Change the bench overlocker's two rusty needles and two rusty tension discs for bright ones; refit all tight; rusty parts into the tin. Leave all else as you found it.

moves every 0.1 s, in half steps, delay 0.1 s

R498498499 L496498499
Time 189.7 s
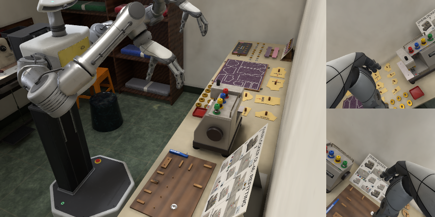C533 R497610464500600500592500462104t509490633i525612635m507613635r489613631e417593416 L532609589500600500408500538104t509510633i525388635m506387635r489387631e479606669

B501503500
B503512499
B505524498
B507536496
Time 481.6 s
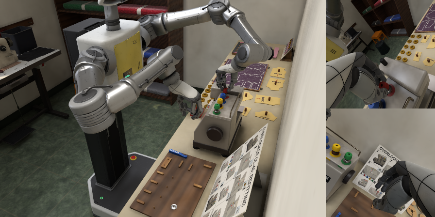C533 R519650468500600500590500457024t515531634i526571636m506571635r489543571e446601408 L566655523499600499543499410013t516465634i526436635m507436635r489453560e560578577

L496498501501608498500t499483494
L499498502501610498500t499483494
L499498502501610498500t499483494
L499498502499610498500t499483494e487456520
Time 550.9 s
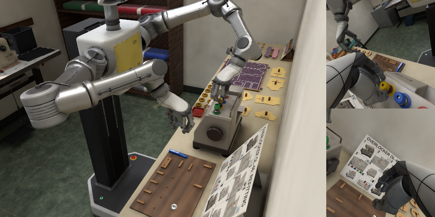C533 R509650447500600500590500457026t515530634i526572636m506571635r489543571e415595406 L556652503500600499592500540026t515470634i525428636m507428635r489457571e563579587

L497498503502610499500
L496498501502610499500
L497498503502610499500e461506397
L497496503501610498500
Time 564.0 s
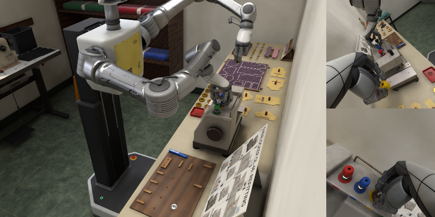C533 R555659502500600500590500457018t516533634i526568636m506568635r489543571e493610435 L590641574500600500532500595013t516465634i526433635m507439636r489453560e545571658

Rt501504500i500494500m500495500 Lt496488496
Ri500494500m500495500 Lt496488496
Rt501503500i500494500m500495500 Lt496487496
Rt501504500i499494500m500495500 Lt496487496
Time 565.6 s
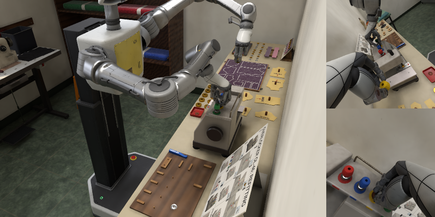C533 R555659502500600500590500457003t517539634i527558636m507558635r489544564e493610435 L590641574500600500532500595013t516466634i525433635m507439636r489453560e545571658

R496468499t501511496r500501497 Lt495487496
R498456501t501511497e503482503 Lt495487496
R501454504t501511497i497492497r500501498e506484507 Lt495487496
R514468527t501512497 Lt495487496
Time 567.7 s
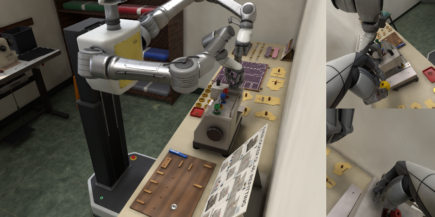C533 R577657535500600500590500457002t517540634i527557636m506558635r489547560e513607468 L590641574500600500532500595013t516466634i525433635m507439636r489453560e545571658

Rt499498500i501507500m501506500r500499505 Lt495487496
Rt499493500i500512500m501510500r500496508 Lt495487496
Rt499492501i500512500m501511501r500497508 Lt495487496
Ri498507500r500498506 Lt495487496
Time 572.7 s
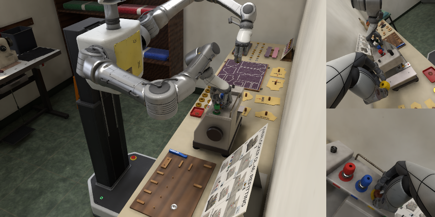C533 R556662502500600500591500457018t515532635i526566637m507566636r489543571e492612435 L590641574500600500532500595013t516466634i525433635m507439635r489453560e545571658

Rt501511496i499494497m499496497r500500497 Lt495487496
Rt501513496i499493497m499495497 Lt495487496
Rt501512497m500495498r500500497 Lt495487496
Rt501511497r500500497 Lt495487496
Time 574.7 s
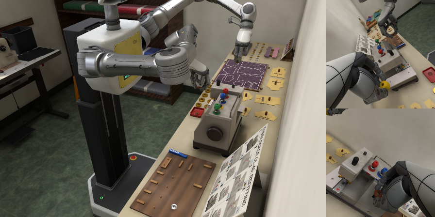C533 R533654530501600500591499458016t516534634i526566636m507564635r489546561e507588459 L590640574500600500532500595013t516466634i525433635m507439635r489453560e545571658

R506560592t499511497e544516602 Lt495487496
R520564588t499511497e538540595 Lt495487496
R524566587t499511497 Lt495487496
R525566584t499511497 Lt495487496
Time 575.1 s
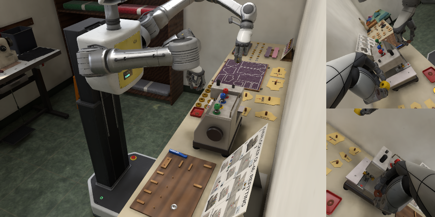C533 R535667550500600499590500457016t516534634i526566636m507564635r489546561e516594481 L590641574500600500532500595013t516466634i525433635m507439635r489453560e545571658

R525566584t499511497 Lt495487496
R525570582t499511497 Lt495487496
R522572575501500498500t499511497i498492497 Lt495487496
R516578550t499511497e501574549 Lt495487496
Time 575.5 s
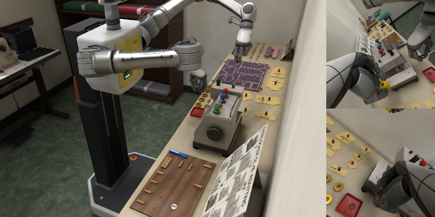C533 R540683569499600499590500457016t516534634i526566636m507564635r489546561e519605500 L590641574500600500532500595013t516466634i525433635m507439635r489453560e545571658

R507580527t499511497e497578528 Lt495487496
R503578510t499511497e495572512 Lt495487496
R500570500t499511497e491576498 Lt495487496
R498544499t499511497e492558494 Lt495487496
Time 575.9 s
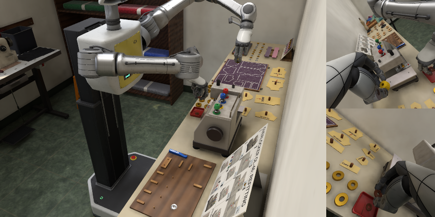C533 R542700574500600499590500457016t516534634i526566636m507564635r489546561e518621504 L590641574500600500532500595013t516466634i525433635m507439635r489453560e545571658

R498514499t498511497 Lt495487496
Rt498509498i499493498m500498500 Lt495487496
Rt498507498i499494498m500499500 Lt495487496
R498500499t498508498 Lt495487496
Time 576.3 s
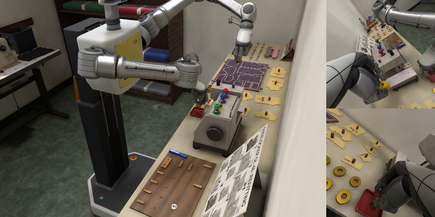C533 R542704574500600500590500457016t516533634i526566636m507564635r489546561e517624504 L590641574500600500532500595013t516466634i525433635m507439635r489453560e545571658

R494518500t498508498e495526497 Lt495487496
R490540501t498508498e489556497 Lt495487496
R490546501t498508498e487556499 Lt495487496
R492540502t498508498e487548499 Lt495487496
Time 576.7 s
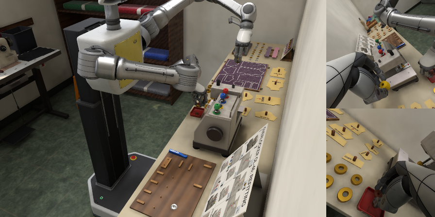C533 R541710574500600500590500457016t516533634i526566636m507565635r489546561e516633503 L590641574500600500532500595013t516466634i525433635m507439635r489453560e545571658

R494534502t498508498e485548498 Lt495487496
R496530499t497508498e487540497 Lt495487496
R498518499t497508498 Lt495487496
R498506499t497508498 Lt495487496
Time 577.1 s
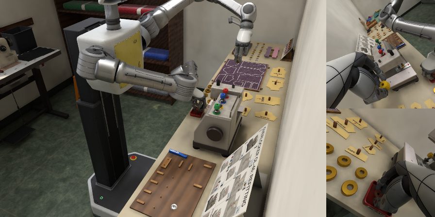C533 R541717575500600500590500457016t516533634i526566636m507564635r489546561e513640503 L590641574500600500532500595013t516466634i525433635m507439635r489453560e545571658

Rt497509497 Lt495487496
Rt497510497i499494498m500498499 Lt495487496
Rt498511497i499493498 Lt495487495
Rt498509497i499494498 Lt495487495
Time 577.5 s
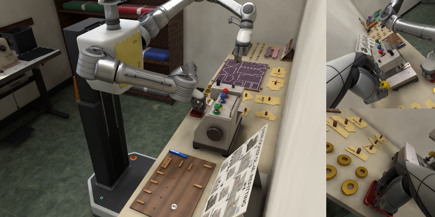C533 R541717575501600499590499457016t516533634i526566636m507564635r489546561e513640503 L590641574500600500532500595013t516466634i525433635m507439635r489453560e545571658

Rt499503499i500498499m500499500 Lt495487496
Rt500499500i500501500m500501500 Lt495487496
Lt495487496
Rt500499500i500501500m500502500 Lt495487496
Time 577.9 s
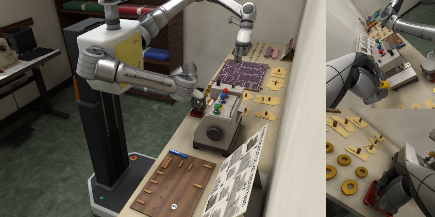C533 R541717575501600499590499457018t515532634i526566636m507564635r489546561e513640503 L590641574500600500532500595013t516465634i526433635m507439635r489453560e545571658

Rt500499500i500501500 Lt495487496
Rt500497500i500503500m500505501 Lt495487496
Lt495487496
Rt499496500m500506501 Lt495487496
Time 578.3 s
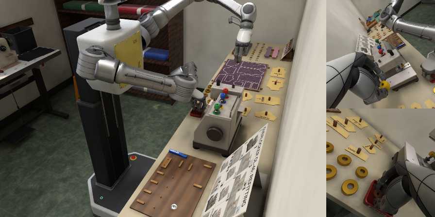C533 R541717575501600500590499457019t515531634i526569636m507565634r489546561e513640503 L590641574500600500532500595013t516465634i526433635m507439635r489453560e545571658

Rm500506502 Lt495487496
Lt495487496
Rt499495501m500507503 Lt495487496
Rt499494501 Lt495487496
Rm500508503 Lt495487496
Rt499493501 Lt495487496
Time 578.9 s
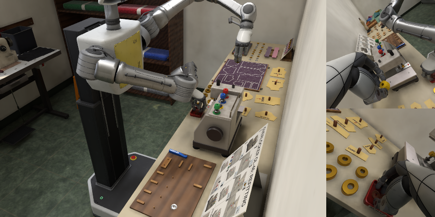C533 R541717575501600500590499457020t515532633i526570636m506566634r489546561e513640503 L590641574500600500532500595013t516465634i526433635m507439635r489453560e545571658

Rm501509502 Lt495487496
Rt499492501m501509503 Lt495487496
Lt495487496
Rt498491501m501509503 Lt495487496
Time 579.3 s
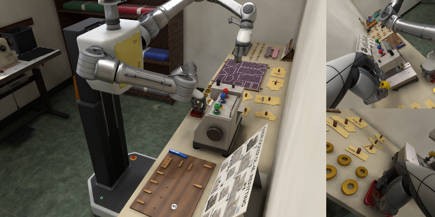C533 R541717575501600500590499457021t515531633i526570636m507567634r489546561e513640503 L590641574500600500532500595013t516465634i526433635m507439635r489453560e545571658

Rm501510503 Lt495487496
Lt495487496
Rt498490502 Lt495487496
R498500499m500511503 Lt495487496
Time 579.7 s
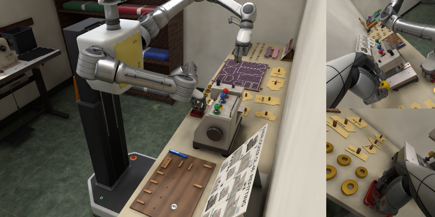C533 R541717575501600500590499457021t515531633i526570636m507567634r489546561e513640503 L590641574500600500532500595013t516465634i526433635m507439635r489453560e545571658

R498482499t498489502 Lt495487496
R496464499m500511503 Lt495487496
R488452503 Lt495487496
R483448507t501503500i500501500m500499500r500499503 Lt495487496
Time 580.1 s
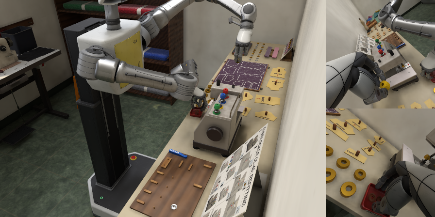C533 R540711575500600500590500457037t514521635i526570636m507578637r489546561e514636502 L590641574500600500532500595013t516465634i526433635m507439635r489453560e545571658

R477450508t501508499m500494498r500499506 Lt495487496
R479456508t502509499r500497507e504486505 Lt495487496
R486474504t501506499m500496498r500498507 Lt495487496
Lt495487496
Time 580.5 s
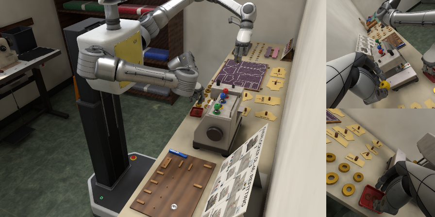C533 R537702577500600500590500457026t515529634i526571636m507572635r490543568e515633503 L590641574500600500532500595013t516465634i526433635m507439635r489453560e545571658

Rm500499500r500500503 Lt495487496
Lt495487496
Lt495487496
Rt499496501i499506501m499496497 Lt495487496
Rt497484503i497520503m499483485 Lt495487496
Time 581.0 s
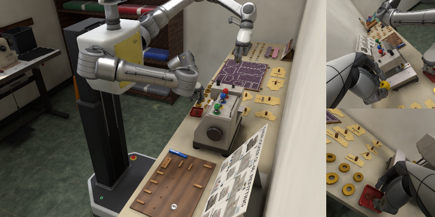C533 R537702577500600500590500457025t515530634i526572636m507570635r489543571e515633503 L590641574500600500532500595013t516465634i526433635m507439635r489453560e545571658

Rt495470501i494532501m499475464 Lt495487496
Rt495466498i495533498m500481453 Lt495487496
Rt496474496i494522495m501492465 Lt495487496
Rt498486497i495511497 Lt495487496i499507498
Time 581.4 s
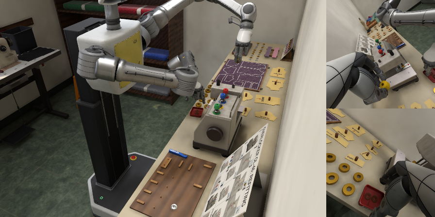C533 R537702576500600500590500457066t509495634i520608636m506546588r489543571e515633503 L590641574500600500532500595013t516465634i526433635m507439635r489453560e545571658

Rm501500494 Lt495487496
Rm500501496 Lt495487496
Lt495487496
Rm500501498 Lt495487496
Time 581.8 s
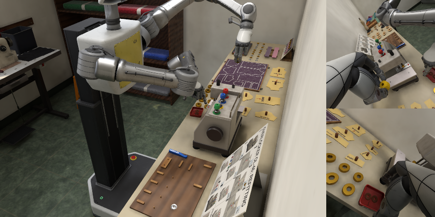C533 R537702576500600500590500457074t509490633i516612634m507547580r489543571e515633503 L590641574500600500532500595013t516465634i526433635m507439635r489453560e545571658

Lt495487496
Lt495487496
Lt495487496
Lt495487496
Lt495487496
R495498495t500504500i500494501 Lt495487496
R484498471t501507501i500491501 Lt495487496
R472498441t501510501i500488501 Lt495487496
R461498419t502510500i500489500e502482431 Lt495487496
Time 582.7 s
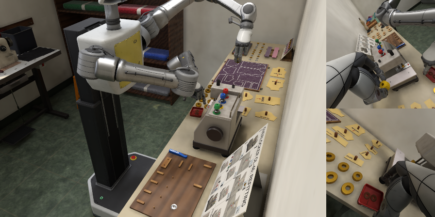C533 R535702572500600500590500457065t510495634i516605635m507547580r489543571e516632497 L590641574500600500532500595013t516465634i526433635m507439635r489453560e545571658

R454500409t502511500i500489498e506450432 Lt495487496
R453500403t502510497i500490494e504440432 Lt495487496
R453498403t502510494i500490491e495462427 Lt495487496
R453498403t502510491i500490490 Lt495487496
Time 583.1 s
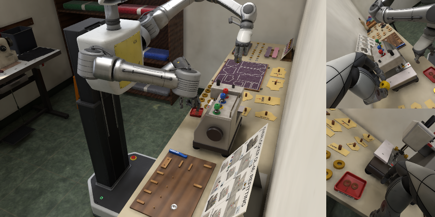C533 R526702553501600501591499458044t512508633i516590632m507547580r489543571e516623482 L590641574500600500532500595013t516465634i526433635m507439635r489453560e545571658

R453500403t502510491i500490494 Lt495487496
R452500401t502510494i500496497 Lt495487496
R452500401t502509497i501496500 Lt495487496
R453500403t501505500i500499500 Lt495487496
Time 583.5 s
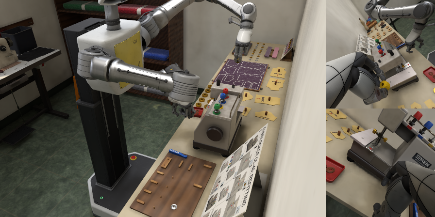C533 R516702532501600501591499458027t515521623i517580624m507547580r489543571e511619464 L590641574500600500532500595013t516465634i526433635m507439635r489453560e545571658

R453500403t499496504i501496499m500500499 Lt495487496
R453500403t499493502i500498500m499500500 Lt495487496
R455500404t500497498i500498500m500500501e444480408 Lt495487496
R459500403t501502497m500500501e435474406 Lt495487496
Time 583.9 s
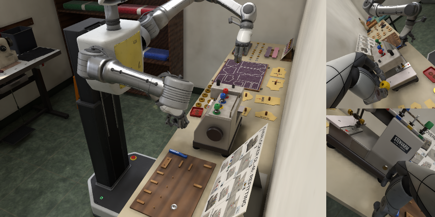C533 R506703511501600500591500458027t514519625i517577623m506547580r489543571e500615445 L590641574500600500532500595013t516465634i526433635m507439635r489453560e545571658

R467502401i500499500e428462412 Lt495487496
R480504404t501504500 Lt495487496
R491506405t500502500i500498500 Lt495487496
R496508404498502499500t500504499i501495499m500500498r500500499e404462422 Lt495487496
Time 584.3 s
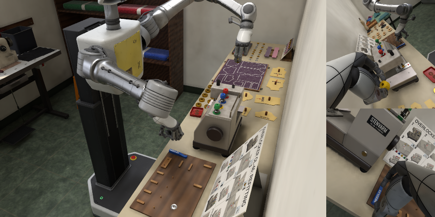C533 R500704490500600500591500457023t515522623i517576624m507547581r489543571e483606426 L590641574500600500532500595013t516465634i526433635m507439635r489453560e545571658

R498506403t500502500i500500499m500500499r500500501 Lt495487496
R498506403499500496500t500502500i500501500 Lt495487496
R498506403m500500501r500500501 Lt495487496
R498506403 Lt495487496
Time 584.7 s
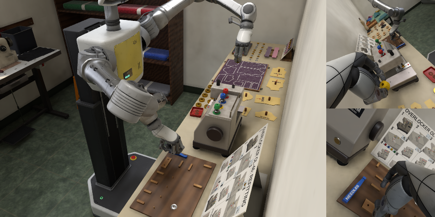C533 R500706469502600499590498457020t515525622i517575623m507547579r489543572e462598414 L590640574500600500532500595013t516465634i526433635m507439635r489453560e545571658

R498506403e409472469 Lt495487496
R499508405499500498500e403488471 Lt495487496
R498508403499500496500e398502474 Lt495487496
R498506403e408502482 Lt495487496
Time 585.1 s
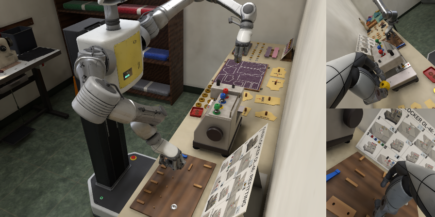C533 R501708448503600499591497458020t515525622i517576623m507547580r489543572e441595407 L590641574500600500532500595013t516465634i526433635m507439635r489453560e545571658

R498506403497502497500e427502489 Lt495487496
R498508403e440502494 Lt495487496
R499506407499500498500e447504496 Lt495487496
R502504415e458506497 Lt495487496
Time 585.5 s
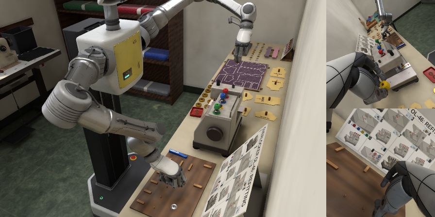C533 R501709426504600498590495457020t515525622i517576623m507547580r489543572e426595406 L590640573500600500532500595013t516465634i526433635m507439635r489453560e545571658

R499504428499500496500e468508498 Lt495487496
R499502457 Lt495487496
Lt495487496
Lt495487496
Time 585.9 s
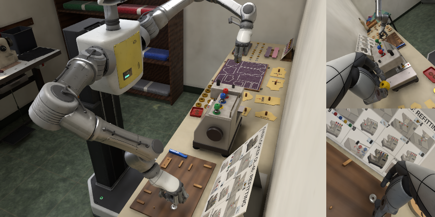C533 R501710414506600498590494457020t515525622i517576623m507547580r489543572e421596405 L590640573500600500532500595013t516465634i526433635m507439635r489453560e545571658

R499498502 Lt495487496
Lt495487496
Lt495487496
R499500502 Lt495487496
Lt495487496
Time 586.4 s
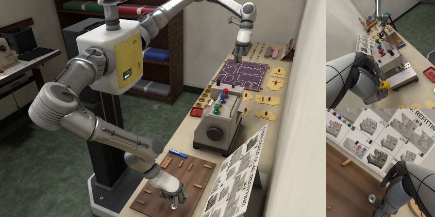C533 R501710414506600497590494457020t515525622i517576623m507547580r489543572e421596405 L590640573500600500532500595013t516465634i526433635m507439635r489453560e545571658

Lt495487496
R499498502 Lt495487496
Lt495487496
Lt495487496
R498508501 Lt495487496
R496526501 Lt495487496
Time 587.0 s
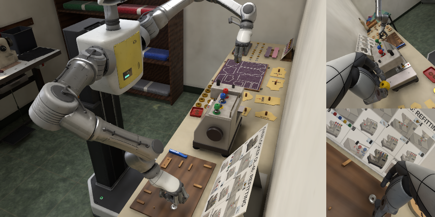C533 R501711414506600497590494457020t515525622i517576623m507547580r489543572e421596405 L590640573500600500532500595013t516465634i526433635m507439635r489453560e545571658

R496534501e507534496 Lt495487496
R498530501e505532496 Lt495487496
R498524501e508528498 Lt495487496
R499520502500500500500e506526498 Lt495487496
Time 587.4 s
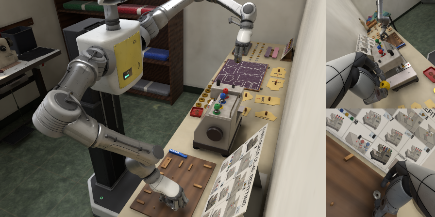C533 R501718414506600498590494457020t515525622i517576623m507547580r489543572e422602405 L590640573500600500532500595013t516465634i526433635m507439635r489453560e545571658

R499512502e504518499 Lt495487496
R498504501e502510499 Lt495487496
Lt495487496
Lt495487496
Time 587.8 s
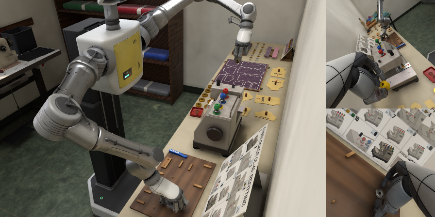C533 R501720414505600498590494457020t516525622i517576623m507547580r489543572e422604405 L590640573500600500532500595013t516465634i526433635m507439635r489453560e545571658

Lt495487496
Rt500503500i500497500 Lt495487496
Rt501505500i501495500 Lt495487496
Lt495487496
Ri501495500 Lt495487496
Rt501504500i500495500 Lt495487496
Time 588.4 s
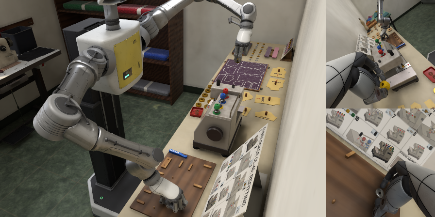C533 R500720414505600498590494457015t516528622i518571624m507547580r489543572e422604404 L590640573500600500532500595013t516465634i526433635m507439635r489453560e545571658

Rt501504500i500495500 Lt495487496
Ri500495500 Lt495487496
Rt501504501i500501500 Lt495488496
Rt501504501i500501500 Lt495488496
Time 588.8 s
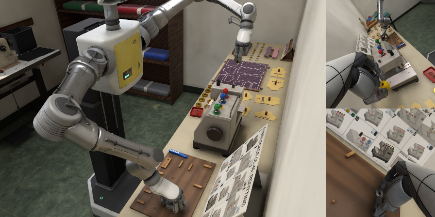C533 R501720414506600498590494457009t517532622i518567624m507547580r489543572e422605404 L590641573500600500532500595013t516465634i526433635m507439635r489453560e545571658

Rt501504501 Lt495487496
Rt501504500 Lt495487496
Rt501505500 Lt495487496
Rt501505500 Lt495487496
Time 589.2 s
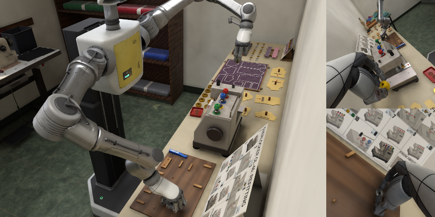C533 R500720414506600498590494457007t517535622i518568624m507547580r489543572e422604404 L590640573500600500532500595013t516465634i526433635m507439635r489453560e545571658

Rt500503499i500497499r500500499 Lt495488496
Rt500504499i501494498m500500498r500500497 Lt495488496
Rt500504498m500500496 Lt495487496
Ri501494498r500500497 Lt495487496
